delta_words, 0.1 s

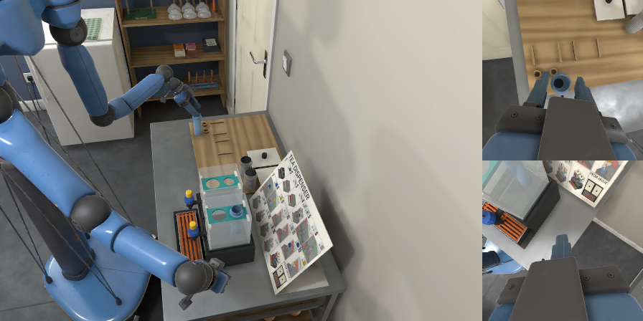R -27 994 538, 31 82 48, 84 0 -54, 0. L -179 1039 1394, 58 82 -5, -9 0 -100, 50. Base. Camera 1194, 2 70 72, 100 -3 0

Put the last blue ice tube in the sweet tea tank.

R right 0 open 1 L down 12 near 1 tipaway 0 B500500500
